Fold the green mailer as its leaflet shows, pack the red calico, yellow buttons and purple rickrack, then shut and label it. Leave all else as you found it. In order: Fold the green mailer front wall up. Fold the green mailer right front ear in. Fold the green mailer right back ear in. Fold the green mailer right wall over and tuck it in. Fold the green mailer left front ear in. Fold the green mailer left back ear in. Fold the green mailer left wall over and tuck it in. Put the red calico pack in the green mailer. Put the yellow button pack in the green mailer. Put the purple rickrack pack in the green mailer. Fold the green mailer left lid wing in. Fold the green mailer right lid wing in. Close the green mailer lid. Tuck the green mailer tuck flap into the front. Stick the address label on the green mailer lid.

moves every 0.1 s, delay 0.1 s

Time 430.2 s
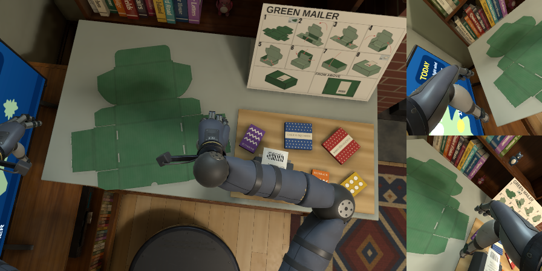C576 R498714296500600500507500600096t515488623i521606624m504606625r487607622l472604602e571692254 L379717295500600500493500400096t515512623i521394624m504394625r487393622l472396602e343719218

hold
R500498500 L500498500
R500492500e500492500 L500492500e500492500
R500484500e500484500 L500484500e500484499
R500477499e500478500 L500477499e500477500
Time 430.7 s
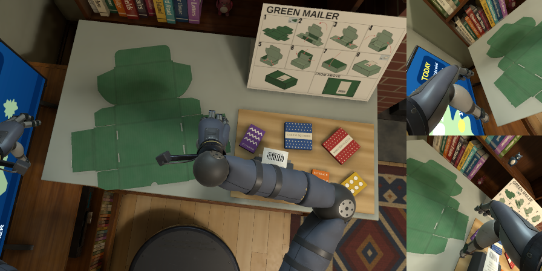C576 R498711297500600500507500600096t515488623i521606624m504606625r487607622l472604602e571691254 L379714295500600500493500400096t515512623i521394624m504394625r487393622l472396602e343718219

R500473499e499476500 L501473499e501477503
R500474500e499476500 L500474500e501478503
R500477500e500477500 L500476501e501478502
R500478500e500478500 L500478500e500478500
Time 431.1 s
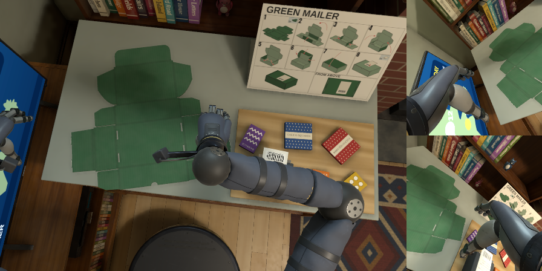C576 R498701296500600500507500600096t515488623i521606624m504606625r487607622l472604602e570681254 L379703295500600500493500400096t515512623i521394624m504394625r487393622l472396602e344708219

R501479500e501479500 L500479500e499478499
R501480500e501480500 L500480499e499479499
R500481500e500481500 L500481500e500481499
R500481500e500480500 L500481500e500480499
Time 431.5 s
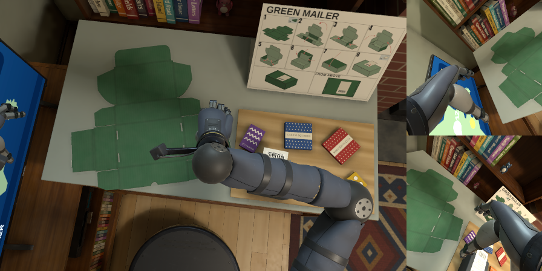C576 R498693296500600500507500600096t515488623i521606624m504606625r487607622l472604602e571672254 L379696295500600500493500400096t515512623i521394624m504394625r487393622l472396602e344699219

R500483500e501481500 L501483500e499480497
R500489500e501487500 L500489499e499485496
L500496500
hold
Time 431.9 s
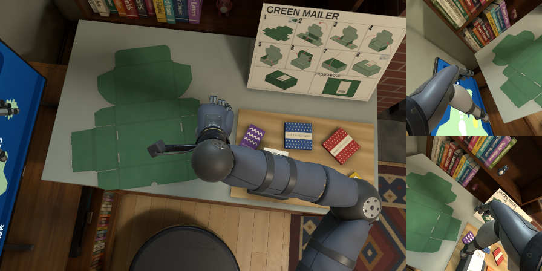C576 R498686296500600500507500600096t515488623i521606624m504606625r487607622l472604602e571665254 L379689295500600500493500400096t515512623i521394624m504394625r487393622l472396602e343691218

hold
L500499500
hold
L506502499501500500500
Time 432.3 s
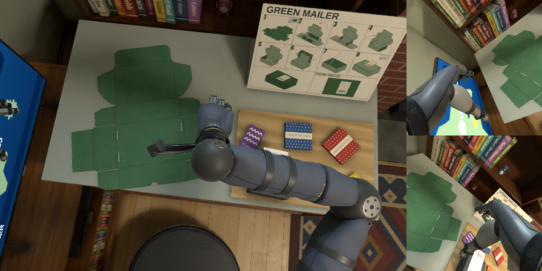C576 R498686297500600500507500600096t515488623i521606624m504606625r487607622l472604602e571665254 L379689295500600500493500400096t515512623i521394624m504394625r487393622l472396602e343691218

L517509500502500500500
L530516500503500500500
L540521500503500500500
L544524500504500499500
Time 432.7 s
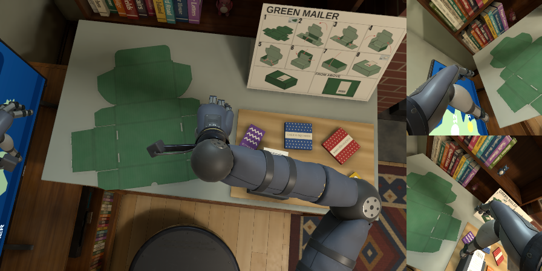C576 R498686296500600500507500600096t515488623i521606624m504606625r487607622l472604602e571665254 L387694295500600503493503400096t515512623i521394624m504394625r487393622l472396602e344693219

L545524500505500499500
L545525500505500500500
L546525500504500500500
L546524500504500499500
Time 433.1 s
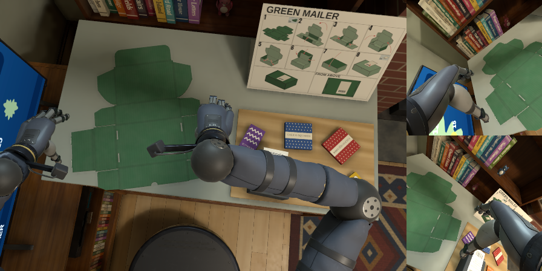C576 R498686296500600500507500600096t515488623i521606624m504606625r487607622l472604602e571665254 L407704295500600510493510401096t515512623i521394624m504394625r487393622l472396602e350702225

L545524500504500499500
L545524500504500500500
L545524500505500500500
L542523500505500499500
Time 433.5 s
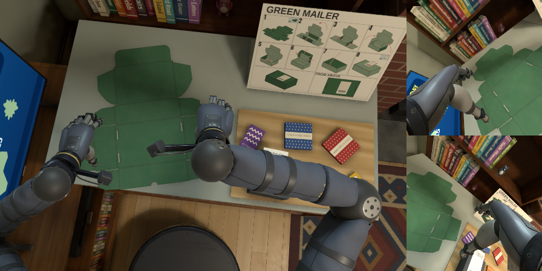C576 R498686296500600500507500600096t515488623i521606624m504606625r487607622l472604602e571665254 L426715296501599516494516401096t515512623i521394624m504394625r487393622l472396602e360712233

L537520500504501499500
L527514500
R500500499 L513507500501500500500
hold
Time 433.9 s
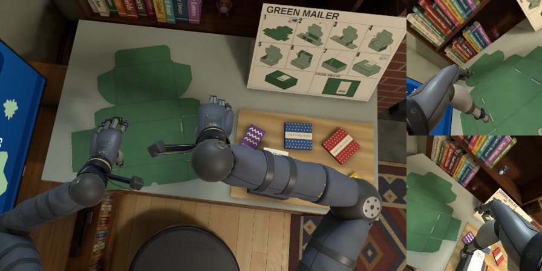C576 R498686296500600500507500600096t515488623i521606624m504606625r487607622l472604602e571665254 L439722296502598520493520402096t515512623i521394624m504394625r487393622l472396602e370720238

L499500499
R500500500
Le504506499
Le515519496
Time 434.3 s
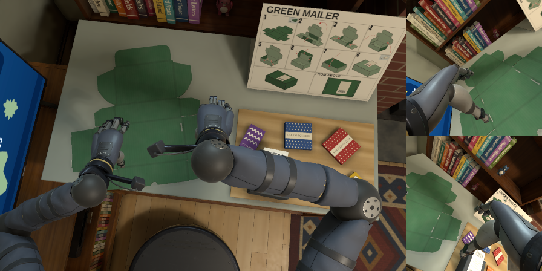C576 R498686296500600500507500600096t515488623i521606624m504606625r487607622l472604602e571665254 L440722296501598521494521402096t515512623i521394624m504394625r487393622l472396602e371720238

Le525529493
Le531531491
L500500500e534530490
Le536528490
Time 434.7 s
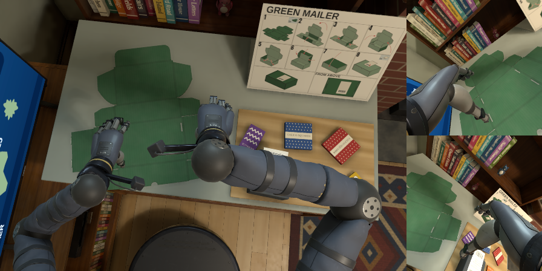C576 R498686296500600500507500600096t515488623i521606624m504606625r487607622l472604602e571665254 L440722296502598521493521402096t515512623i521394624m504394625r487393622l472396602e380730235

Le539525490
Le541523489
Le535517491
hold
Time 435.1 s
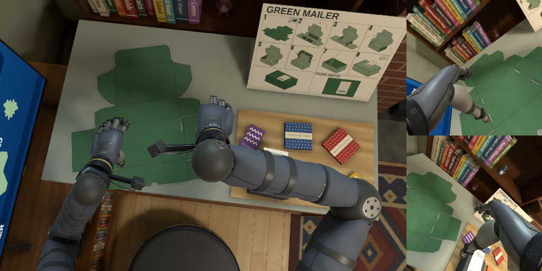C576 R498686296500600500507500600096t515488623i521606624m504606625r487607622l472604602e571665254 L440722296502598521493521402096t515512623i521394624m504394625r487393622l472396602e396741231

hold
hold
hold
R500500500
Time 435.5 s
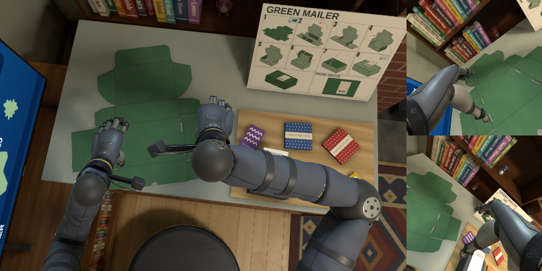C576 R498686296500600500507500600096t515488623i521606624m504606625r487607622l472604602e571665254 L440722296502598521493521402096t515512623i521394624m504394625r487393622l472396602e401743230

R498501500500500502500
R496502501500500504500 L500500500
R494503501499499506500e504502498
R492503502499499509500e505501497
R490503502499499511500e508503496
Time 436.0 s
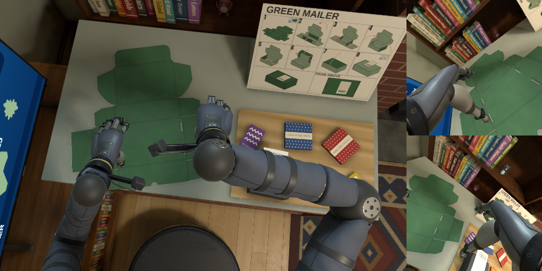C576 R496687297495600499506501600096t515488623i521606624m504606625r487607622l472604602e571666254 L440722296501598521493521402096t515512623i521394624m504394625r487393622l472396602e401743230

R487504501499499513500e506506497
R485504501499499516500e507507496
R484503502498500518500e509508495
R484501501497500520500e510508494
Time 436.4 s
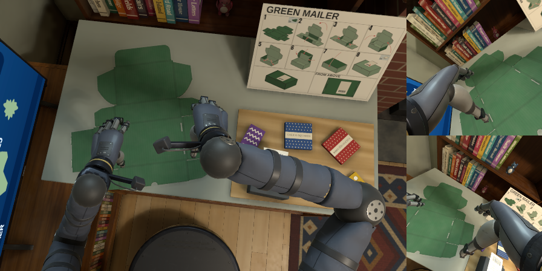C576 R490688297476597498504503600096t515488623i521606624m504606625r487607622l472604602e574668252 L440722296501598521493521402096t515512623i521394624m504394625r487393622l472396602e401743230

R483499501497500522500e512511493
R482497500496500524500e513511492
R483493500495501526500e513510491 Le503501499
R484490499494501528500e514511490
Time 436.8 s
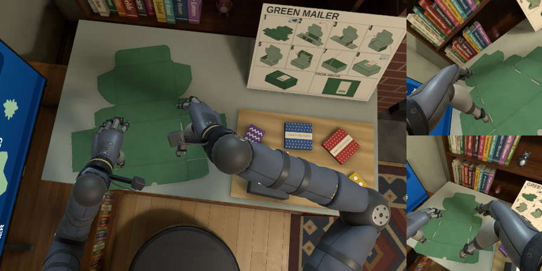C576 R481688298447585493502509600096t515488623i521606624m504606625r487607622l472604602e579672250 L440722296502598521493521402096t515512623i521394624m504394625r487393622l472396602e401743229

R487486500494502530500e514513489
R490482500493503531500e513512489
R493478500492503532500e515511487
R498475501491503534500e515511486
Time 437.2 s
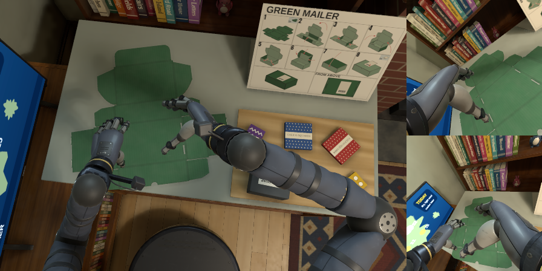C576 R474681298417554489499519598096t515488623i521606624m504606625r487607622l472604602e584676245 L440722296501598521493521402096t515512623i521394624m504394625r487393622l472396602e401744230

R503472502491503536500e515511485
R505469499487502539500e513513486
R502461492476499545500e507514491
R498455485462494552500e500516497
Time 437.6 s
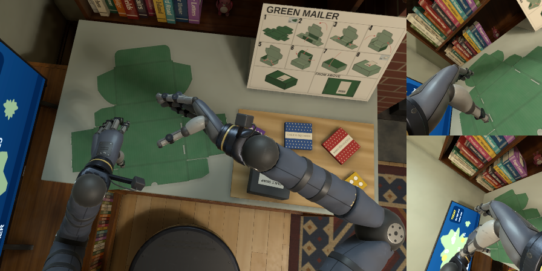C576 R474667298401503488489531595096t515488623i521606624m504606625r487607622l472604602e590681240 L440722296502598521493521402096t515512623i521394624m504394625r487393622l472396602e401744229

R499455485452490556500e495518501
R507460494447487557500e493521501
R515470504445486557500e493521502
R522482514444487556500
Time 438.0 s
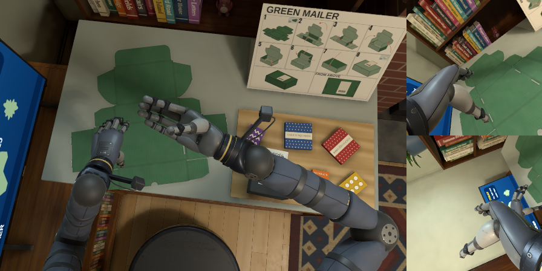C576 R476646294432427504443557559096t515488623i521606624m504606625r487607622l472604602e589688239 L440722296502598521493521402096t515512623i521394624m504394625r487393622l472396602e401744229

R526499522444488554500
R526514525445488553500e491525500
R525529526445490552500e492521499
R521541523446492550500e493519498
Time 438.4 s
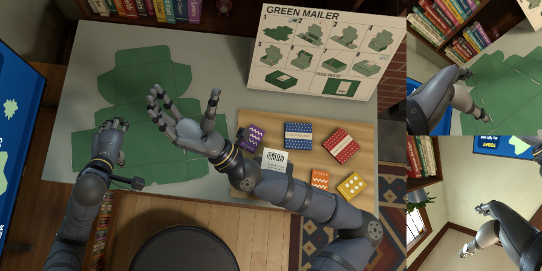C576 R489644304493424565402517509096t515488623i521606624m504606625r487607622l472604602e586697239 L440722296501598521493521402096t515512623i521394624m504394625r487393622l472396602e401744229

R516552516448495548500e492519498
R511560509450498545500e493520497
R507564501452501542500e493518497
R506564495454504538500e494516496
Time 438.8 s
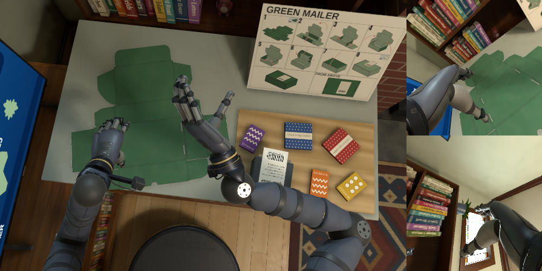C576 R497664313516487598409459509096t515488623i521606624m504606625r487607622l472604602e583705238 L440722296501598521493521402096t515512623i521394624m504394625r487393622l472396602e401744229

R508559490458508534500e495513496
R511551488464513528500e496510498
R514544487469516523500e497507499
R515538486472516519500e498505498
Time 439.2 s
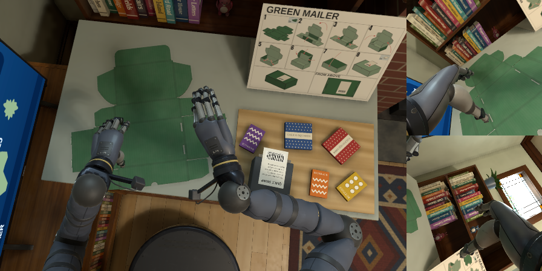C576 R501695309511561578447437557096t515488623i521606624m504606625r487607622l472604602e581711236 L440722296501598521493521402096t515512623i521394624m504394625r487393622l472396602e401744229

R515534485475516516500e498505498
R513529483479516513500e498504499
R511525483481515511500e498504500
R510521484484513509500e498503499
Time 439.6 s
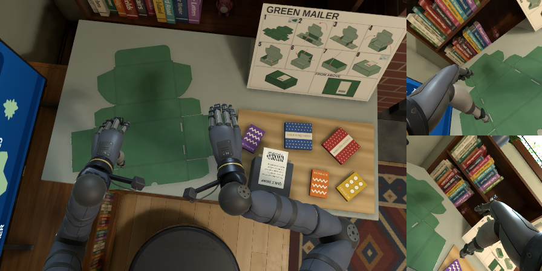C576 R507712301506587548479454586096t515488623i521606624m504606625r487607622l472604602e580713235 L440722296501598521493521402096t515512623i521394624m504394625r487393622l472396602e401744229

R509518485486512507500e499503499
R507514487488510505500e499502500
R505511489491508504500e498501500
R504508492493506502500e499501500
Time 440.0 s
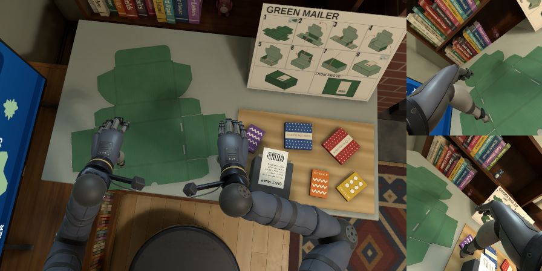C576 R511720294502596528499472596096t515488623i521606624m504606625r487607622l472604602e580714234 L440722296501598521493521402096t515512623i521394624m504394625r487393622l472396602e401744229

R503505494495504501500e498501501
R502503497e500501500
R501501499
hold
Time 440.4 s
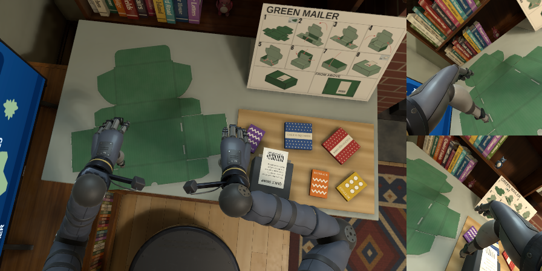C576 R512723291501598521506479598096t515488623i521606624m504606625r487607622l472604602e580715234 L440722296501598521493521402096t515512623i521394624m504394625r487393622l472396602e401744229

hold
B500500498
B502500489
B504500474
R501500500500501500500 B506500458
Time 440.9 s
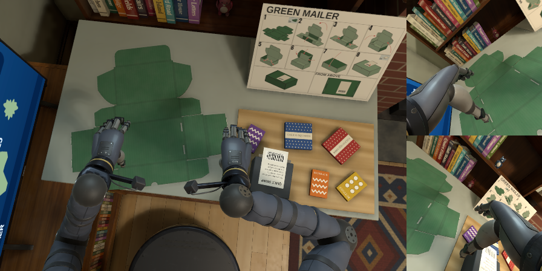C576 R512723291502598521506479598096t515488623i521606624m504606625r487607622l472604602e581715233 L440722296502598521493521402096t515512623i521394624m504394625r487393622l472396602e402744231

R502500500 L502500501 B507500446
R502500500 L502500500 B509499436
B510499430
L501500500 B510499427
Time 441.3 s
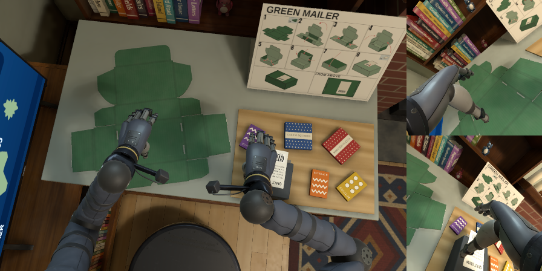C576 R532722287505598520522479595096t515488623i521606624m504606625r487607622l472604602e589715220 L461722303505598520478521405096t515512623i521394624m504394625r487393622l472396602e413744244

L501500500 B510499428
R500500499 B510499431
B509499438
B507499448
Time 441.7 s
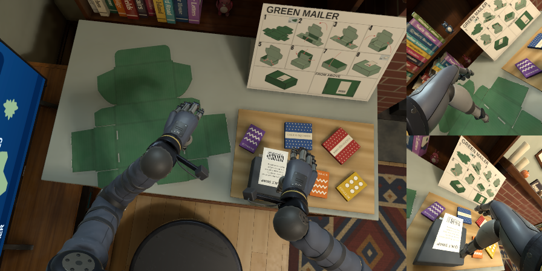C576 R557723276509598519542479588096t515488623i521606624m504606625r487607622l472604602e599715198 L491722307509598519458521412096t515512623i521394624m504394625r487393622l472396602e431744259

B505500461
R498499500 B503500476
L498500500 B500500491
R498499501 L497500500 B492500501
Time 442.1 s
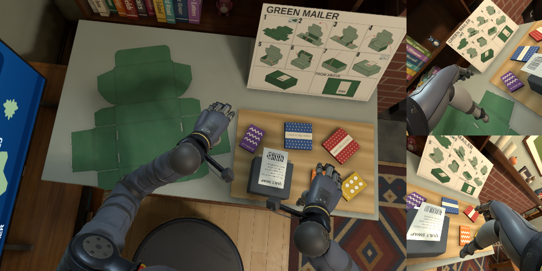C576 R569723267511598517553479582096t515488623i521606624m504606625r487607622l472604602e601715185 L508722306511598518448521417096t515512623i521394624m504394625r487393622l472396602e443744266

B480500506
B467500508
B456499509
B446499512
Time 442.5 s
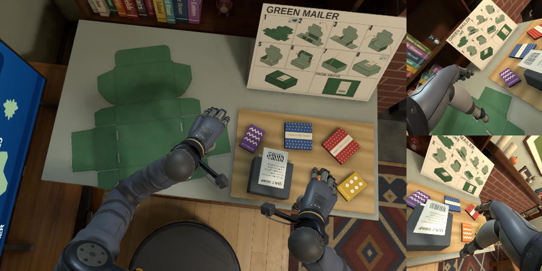C576 R564723263511598517552480583096t515488623i521606624m504606625r487607622l472604602e597715180 L502723300511598517449520417096t515512623i521394624m504394625r487393622l472396602e437744259

B440499513
B437499513
B437499514
B439499513
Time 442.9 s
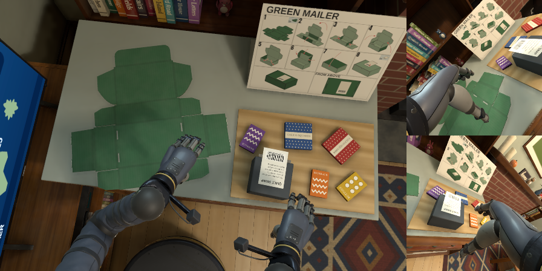C576 R550722247511598518549479585096t515488623i521606624m504606625r487607622l472604602e584715164 L487722283510598518452521415096t515512623i521394624m504394625r487393622l472396602e421744236

B445499512
B454500510
L501501502 B466500507
B479500505
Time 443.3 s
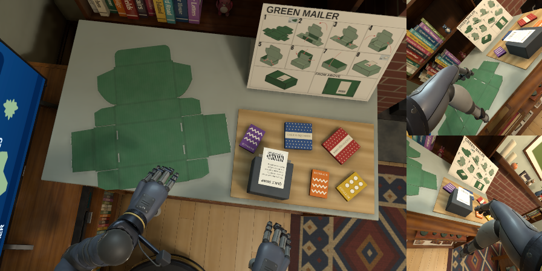C576 R533722226510598519545479587096t515488623i521606624m504606625r487607622l472604602e572715148 L468722259510598519455521413096t515512623i521394624m504394625r487393622l472396602e407744214

B492500505
R501502503 B503500512
B512500527
L499501502 B519501545
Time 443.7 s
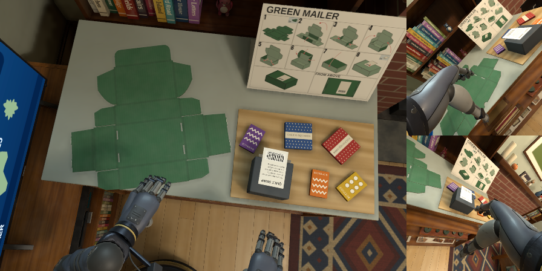C576 R529722223510598519544479587096t515488623i521606624m504606625r487607622l472604602e570715146 L464722255509598519457521412096t515512623i521394624m504394625r488393622l472396602e403744209

R498500502500499500500 B524501559
R498500502 B527502567
B528502569
B527502565
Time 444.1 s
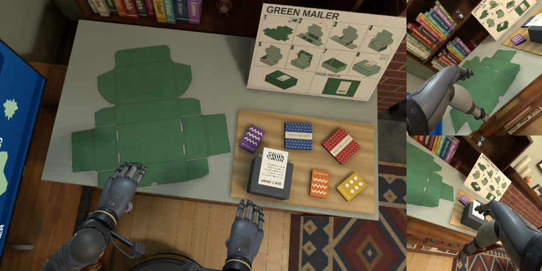C576 R519722241507598520531479593096t515488623i521606624m504606625r487607622l472604602e569715173 L450722264507598520468521407096t515512623i521394624m504394625r488393622l472396602e394744210

R499500500 B524501556
B518501543
R501499499 B511500527
hold
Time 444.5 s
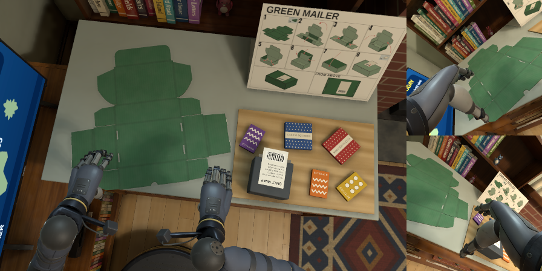C576 R498723264503598520512479597096t515488623i521606624m504606625r487607622l472604602e562715203 L427723273503598520487521403096t515512623i521394624m504394625r487393622l472396602e384744209

R502499497 L502498498
hold
hold
hold
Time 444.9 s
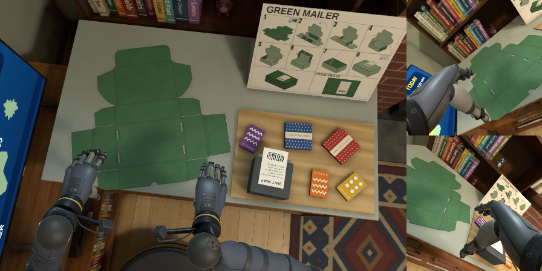C576 R497723265502598521511479597096t515488623i521606624m504606625r487607622l472604602e562715205 L425722273502598521489521403096t515512623i521394624m504394625r487393622l472396602e383744209

hold
hold
R501504513499499500500 L492506509499498500500
R502510528498497500500 L482513520498497500500
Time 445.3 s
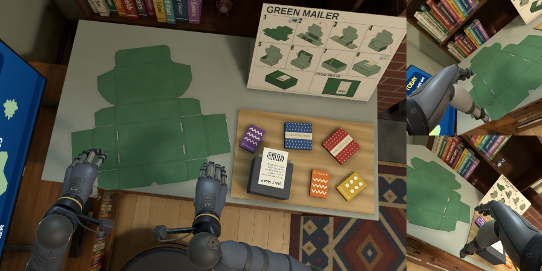C576 R497723265503598521511479597096t515488623i521606624m504606625r487607622l472604602e562715205 L425722274502598521489521403096t515512623i521394624m504394625r487393622l472396602e383744209

R503515540498496501500 L473519529497495501500
R503517545498496501500 L469521534497494501500
R504517548498495501500 L468522535497494501500
R504517549497495501500 L468523535496494501500
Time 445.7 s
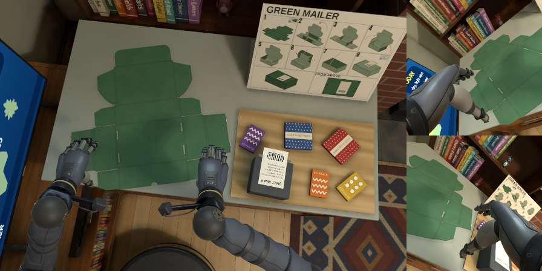C576 R498727278501598518507482598096t515488623i521606624m504606625r487607622l472604602e560715207 L417728283501598517494517402096t515512623i521394624m504394625r487393622l472396602e379743208

R505517549497495501500e488494515 L469524535495494500500
R504518549498495501500e485493517 L472526535493495500500
R504520548497496500500e480492520 L479529531489496500500
R503522546494496500500 L486530526486497499500
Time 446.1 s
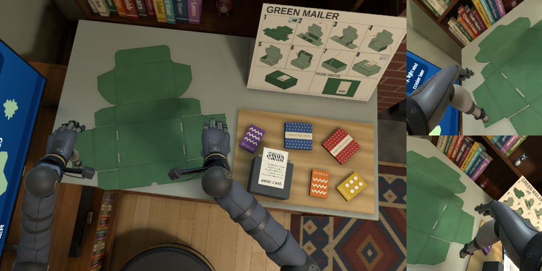C576 R500736301499599512499488599096t515488623i521606624m504606625r487607622l472604602e554713214 L402740299499600508503508400096t515512623i521394624m504394625r487393622l472396602e376740212

R501526540489497499500 L493527519486499499500
R499529532486498499500 L497521513488500499500
R498525522487499499500 L499511506493500499500
R499519513489500498500
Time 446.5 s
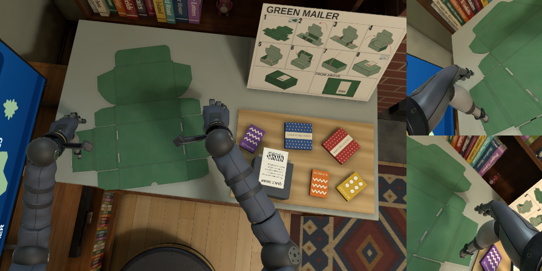C576 R500747317499600496495503600096t515488623i521606624m504606625r487607622l472604602e541708224 L398751307500599488505488401096t515512623i521394624m504394625r487393622l472396602e379735220

R499510505
L500499500
R500500500500500500500
hold
